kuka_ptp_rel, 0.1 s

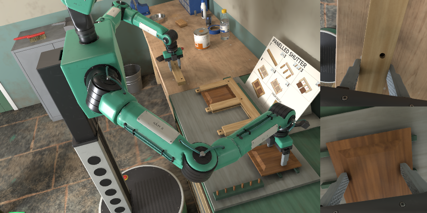R joints 59 48 -65 76 69 -85 24, 662 -406 941, 1 -1 -100, 1 -100 1, 94. L joints 75 75 -101 121 -107 71 -41, 431 381 952, 0 0 -100, 100 0 0, 45. Torso joints 766. Base. Camera 216 -1058 1870, 4 77 -64, 96 -19 -18

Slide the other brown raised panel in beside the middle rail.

R: PTP_REL {A1 -0.99, A2 1.33, A3 0.18, A4 2.72, A5 -0.04, A6 0.12, A7 1.38}
R: GRIP(93.6)
L: GRIP(34.5)
